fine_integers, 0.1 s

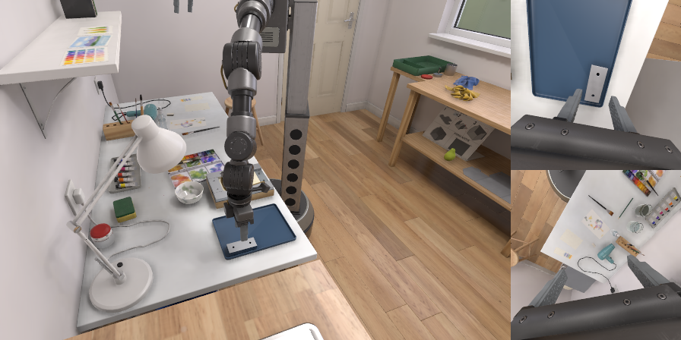R 451 -108 567, 15 6 -99, 24 97 10, 110. L 65 821 85, 0 0 -100, -41 91 0, 50. Base. Camera -41 1458 769, 8 -81 -58, -100 -9 0
45057,-10810,56655,3723,29750,1193,11000,6495,82134,8520,6537,-30722,30,4983,0,0,0

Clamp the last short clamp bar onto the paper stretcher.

45075,-10815,56647,3724,29751,1196,11000,6506,82100,7809,6531,-30723,18,4983,0,2,1
